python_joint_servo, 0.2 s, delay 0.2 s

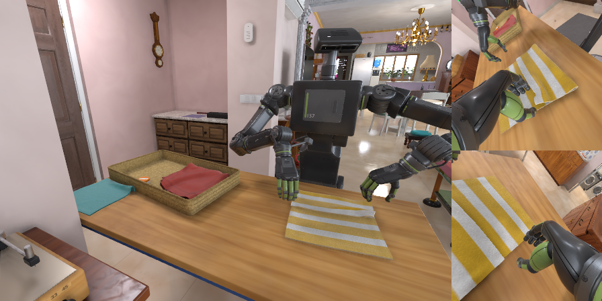R joints 37 27 -49 115 34 -86 32, 433 -53 885, -11 0 -99, 88 46 -10, 43, tips 15 18 124, 21 75 125, 4 76 125, -13 76 121, -28 77 110. L joints 46 69 -59 113 103 -65 -53, 353 231 899, -7 1 -100, -5 100 1, 42, tips 15 -18 125, 21 -75 125, 4 -75 125, -12 -76 122, -28 -77 109. Torso joints 448. Base. Camera 1204 81 1295, -84 -44 -31, -46 89 -1
right.servo_j([0.638, 0.466, -0.856, 2.009, 0.588, -1.503, 0.562])
right.gripper.move(0.043)
right.move_thumb(0.015, 0.018, 0.124)
right.move_index(0.021, 0.075, 0.125)
right.move_middle(0.004, 0.076, 0.125)
right.move_ring(-0.013, 0.076, 0.121)
right.move_little(-0.028, 0.077, 0.110)
left.servo_j([0.799, 1.200, -1.026, 1.973, 1.802, -1.133, -0.933])
left.gripper.move(0.042)
left.move_thumb(0.015, -0.018, 0.125)
left.move_index(0.021, -0.075, 0.125)
left.move_middle(0.004, -0.075, 0.125)
left.move_ring(-0.012, -0.076, 0.122)
left.move_little(-0.028, -0.077, 0.109)
torso.move(0.448)
base.move(0.000, 0.000, 0.000)

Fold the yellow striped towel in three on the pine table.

right.servo_j([0.694, 0.411, -0.870, 1.932, 0.545, -1.477, 0.539])
right.move_ring(-0.012, 0.076, 0.121)
right.move_little(-0.028, 0.078, 0.110)
left.servo_j([0.803, 1.240, -1.005, 2.003, 1.682, -1.000, -0.651])
left.gripper.move(0.043)
left.move_index(0.021, -0.076, 0.126)
